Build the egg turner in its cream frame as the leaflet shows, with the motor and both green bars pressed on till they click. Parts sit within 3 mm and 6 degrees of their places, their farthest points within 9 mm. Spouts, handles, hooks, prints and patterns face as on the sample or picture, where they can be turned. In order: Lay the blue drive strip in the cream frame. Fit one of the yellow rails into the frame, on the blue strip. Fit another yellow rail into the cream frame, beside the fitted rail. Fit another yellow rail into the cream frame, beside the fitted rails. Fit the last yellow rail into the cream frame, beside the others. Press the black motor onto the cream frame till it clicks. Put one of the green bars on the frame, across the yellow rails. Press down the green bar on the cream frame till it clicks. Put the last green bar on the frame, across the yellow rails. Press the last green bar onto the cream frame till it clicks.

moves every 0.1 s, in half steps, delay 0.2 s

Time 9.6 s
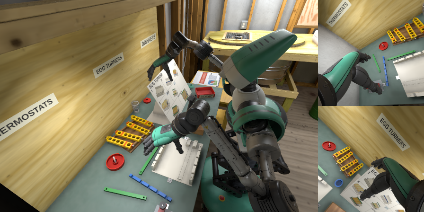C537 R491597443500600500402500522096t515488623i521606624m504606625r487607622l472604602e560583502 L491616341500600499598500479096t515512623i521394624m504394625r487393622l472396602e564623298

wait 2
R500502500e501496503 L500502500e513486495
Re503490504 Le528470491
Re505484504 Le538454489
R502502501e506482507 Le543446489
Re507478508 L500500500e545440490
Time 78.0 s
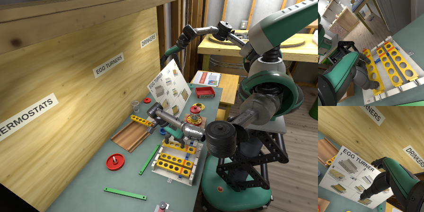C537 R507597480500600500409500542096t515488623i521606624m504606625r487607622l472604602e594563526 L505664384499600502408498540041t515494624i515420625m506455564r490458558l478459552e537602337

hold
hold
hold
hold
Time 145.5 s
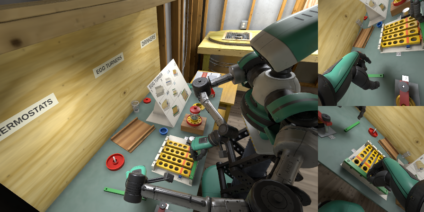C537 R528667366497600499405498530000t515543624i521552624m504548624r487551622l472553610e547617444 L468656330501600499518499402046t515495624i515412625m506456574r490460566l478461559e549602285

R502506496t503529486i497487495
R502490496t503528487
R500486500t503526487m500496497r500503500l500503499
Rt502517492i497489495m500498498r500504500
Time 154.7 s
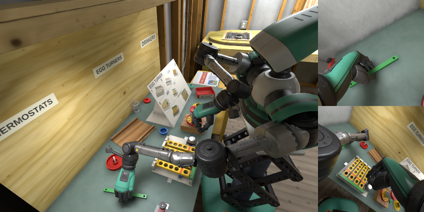C537 R529618365499600500404499529000t514539621i522548625m504548624r487551622l472553609e548568444 L441680336490599503524500597013t515467624i521440625m504438625r488441622l473441609e528612326

R500436500t502519493i499490495m501495497e535434501 L505426504500504500500
R500432500t503524490i498487493m501494496e539434501 L510424511500512500500r500501499
R502436501t502515494i498491496m500497498e538442500 L520432523500524500500
R502450501t501504499i499496499m500499500e533456500 L533454538499536497500
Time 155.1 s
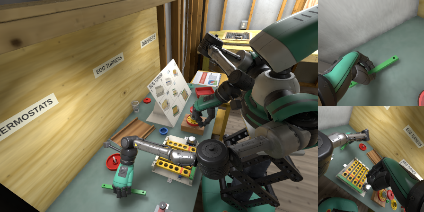C537 R529608365499600500404499529000t514540621i522548624m504547624r487551622l472553609e553557444 L441670337490599503525500597013t515467624i521440625m504438625r488441622l473441609e528607322

R500464500t501495502i501500500m500501501e525468499 L546474553500552500500r500499500
R499478502t500492502i500501500m500502501e516482499 L554492563500562500500i500503499
Rt500494501i500501500e507490499 L559496568501568498500
R500498500t500499500i500499500m500501500 L560498570501570498500
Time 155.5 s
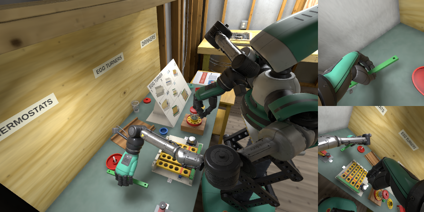C537 R529597365499600500404499529000t514541621i522549625m504548624r487551622l472553609e560547444 L448660344490599505549501587013t515467624i521440625m504438625r487440621l473441609e531602311

Rt502512496i499493497m500497498 L560498570503570499500
Rt503523491i498487494m501494497 L561502571501570498500
Rt503522490i498488494m501494497 L560500570501568498500
Rt503513494i499491496m500496498 L560500570502568501500e516496475
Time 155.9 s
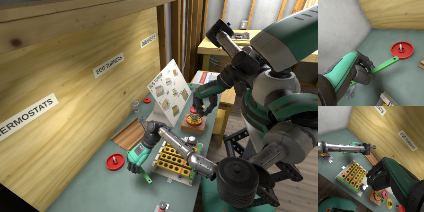C537 R529596365499600500404499529000t514538622i522548625m504549624r487551622l472553609e561546444 L460659358494599509584500554013t515467624i521440625m504438625r487439622l473441609e536601300

Rt501503498i499496498m499498499 L560500570503570499500e511490481
Rt500494502i499501501m499501501 L560500570501570498500
Rt500492502i499503501 L556502569501566498500
Rt500494502 L551506560502558501500
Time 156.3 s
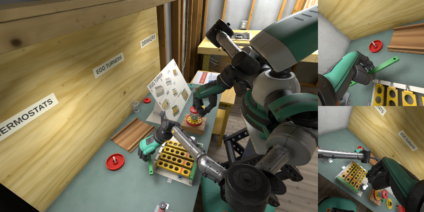C537 R529596365499600500404499529000t514542620i523547624m504548624r487551622l472553609e561546444 L473659373499599511600500507013t515467624i521440625m504438625r487439622l473441609e540600295

Rt501499501i499499500 L541512548503548499500
Rt502512496i499495497m501497498 L528516533503534499500
Rt503523490i498490494m501494496 L515516520500520500500
Rt503521491 L506512510500508500500
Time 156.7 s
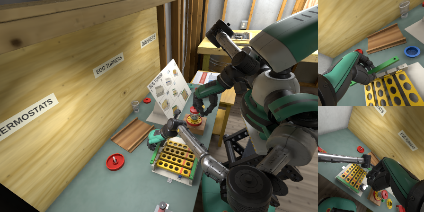C537 R529596365499600500404499529000t514535622i522547625m504549625r487551622l472553609e561546444 L484661386504599510594500465013t515467624i521440625m504438625r487439622l473441609e540601295

Rt502510496i499494497m500498499 L501506503
Rt501500500i501498499m500500501 L500502500
Rt501493502i501501501m500502501
Ri500501501
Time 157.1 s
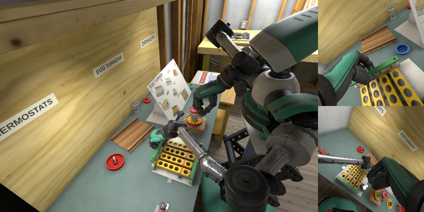C537 R529596365499600500404499529000t514542621i521548624m504548624r487551622l472553609e561546444 L486663388505599510590500456013t515467624i521440625m504438625r487439622l473441609e540602295

Rm500501500
Rt501506498i499496498m500498499
Rt502518493i499490495m500495497
Rt503524490i498487494m500493497
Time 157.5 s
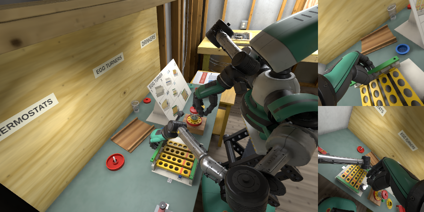C537 R529596365499600500404499529000t514536622i522550625m504550625r487551622l472553609e561546444 L486663388505599510590500456013t515467624i521440625m504438625r487439622l473441609e540602295

Rt502514494i499492496m500496498
Rt501503499i498496499m501499500 L501502498
Rt500493502i499501501m501502501 L501504498
Rt500492502i499501501 L502508496
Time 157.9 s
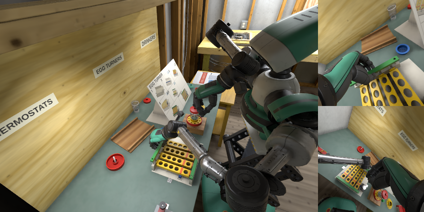C537 R529596365499600500404499529000t514544620i523548624m503547624r487551622l472553609e561546444 L486663388505599510590500456013t515467624i521440625m504438625r487439622l473441609e540602295

L502510496503498499500
Rt501500500i499499499 L502512496
Rt502513496i499493497m500497498 L501510498
Rt503523491i499489494m500494497 L501510498
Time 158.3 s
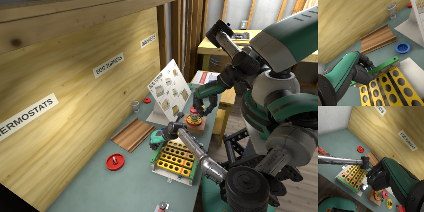C537 R529596365499600500404499529000t514536622i522549625m504549625r487551622l472553609e561546444 L486665388505599511590500457013t515467624i521440625m504438625r487439622l473441609e540603295

Ri499490495 L500512500
Rt502511496i498496498m500498499 L500512500
Rt502501499i499502500m500501500 L500510500
Rt502494501i503504501m500502501 L500508500
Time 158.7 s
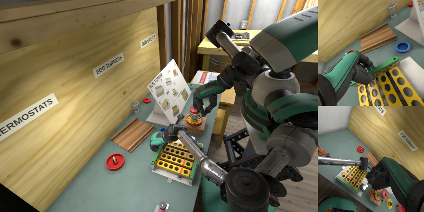C537 R529596365499600500404499529000t513541621i522544623m504547624r487551622l472553609e561546444 L486667387505599511590500457013t515467624i521440625m504438625r487439622l473441609e540604295

L502506501
L502504501
Rt501506498i500496499m500498499
Rt503518494i499490496m501495498
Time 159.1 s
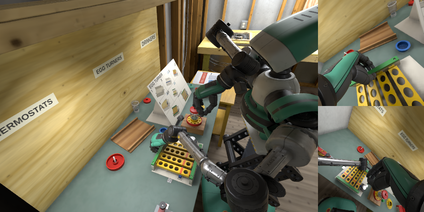C537 R529596365499600500404499529000t514537622i522549625m504549625r487551622l472553609e561546444 L486669388505599511590500457013t515467624i521440625m504438625r487439622l473441609e540605295

Rt504524490i498487493m501494496
Rt503519492i498489495m501495497
Rt502508497i498494498m500498499
Rt501498501i498499500m499500500 L500502500t500494499i499504499m500501500r500501500
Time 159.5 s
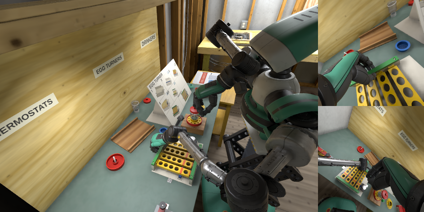C537 R529596365499600500404499529000t514542620i523547624m504547624r487551622l472553609e561546444 L486669388505599511590500457013t515467624i521440625m504438625r487439622l473441609e540605295

Rt500491503i498503501m500502501 L500508500t501486496i499508497m500503499r500502499
L501512498t502478492i499512495m500505498r500503499
Rm500501500
Rt501506498i499496499m500498499 Li500512496l500501500
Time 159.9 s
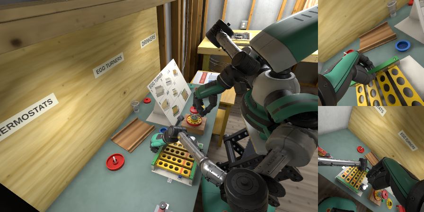C537 R529596365499600500404499529000t514541621i522548625m504548625r487551622l472553609e561546444 L486670388505599511590500457011t515466624i520441625m504439625r487440622l473441609e540605295

Rt502518492i498490495m500495497
Rt503524489i497487493m501493496
Rt502515494i498491496m501496498 L500512500t503476490i499515494m500505498r501503499
Rt501504499i498497499m500499500 L500520500t503475490e497500505
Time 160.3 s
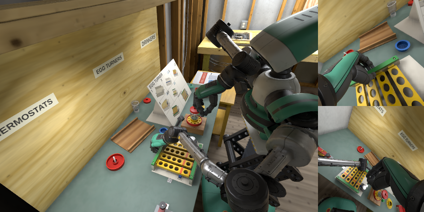C537 R529596365499600500404499529000t514540621i522547625m504548624r487551622l472553609e561546444 L486670388505599511590501457010t515465623i521441625m504440624r487440621l472442609e540606295

Rt500494502i498502501m500501501 L501524498
Rt500492502i499502500
Ri500502500m500501500 Lt503474489i500514495m501505498
Ri500501500
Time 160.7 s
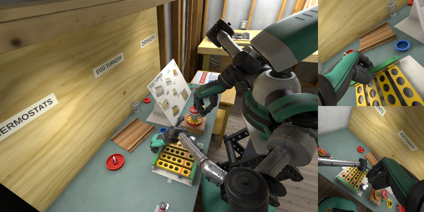C537 R530596365499600500404499529000t514541621i522548625m504548624r487551622l472553609e561546444 L486670388504599512590501457009t515465623i520441624m504440624r488440621l472442609e540605295

Rt501507498i499496499m500498499
Rt503518494i498490496m500495498 L501524498
Rt503524490i498487494m500494497 L501532498
Rt502515494i499491496m500496498 L501536498
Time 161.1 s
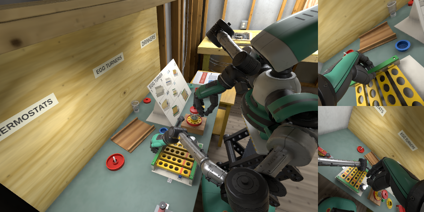C537 R530596365499600500404499529000t514537622i522549625m504549624r487551622l472553609e561546444 L486670388504599512590501457009t516465623i521441625m505440624r488440621l473442609e540605295

Rt501505498i498496498m501499499 Ll500502500
Rt500493502i497503501m501501500
Rt500491503i498503501m500502501
hold
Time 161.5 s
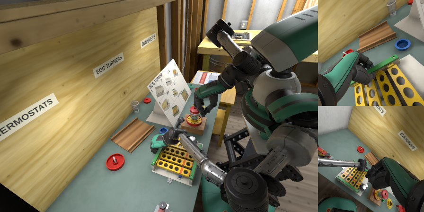C537 R530596365499600500404499529000t514544620i524547624m504548624r487551622l472553609e561546444 L486672388504599512590501457009t516465623i521441625m505440624r488440621l472441610e540606295

L501522498l500501499
Rt501504499i500497499m500499499 L501512498
Rt502516494i499491496m501496498 L501504498t502481493i499510497m500504499r500502499l500501500
Rt504524489i498486493m501493496 L501504498t500495498i500503499m500501499r500501500l500501500
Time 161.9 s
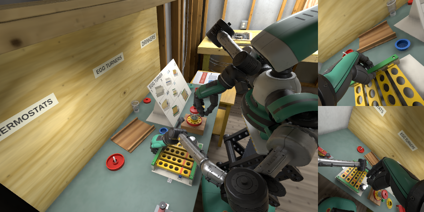C537 R530596365499600500404499529000t514536623i522550625m504549625r487551622l472553609e561546444 L486672388504599512590501457009t516465623i521441625m505440624r488441621l472442610e540606295

Rt503517492i498490495m501495497 L501504498t500501500i500500499m500500499r500499500l500500501
Rt502507497i500495498m500498499 Lt500501500i500499500m500499500l500499500
Rt501497501i501499500m500500501 Lt500501500i500498500m500498500r500498500l500498500
Rt500493502i500501501m499501501 Lt500502500i500498500m500497500r500497500l500498500
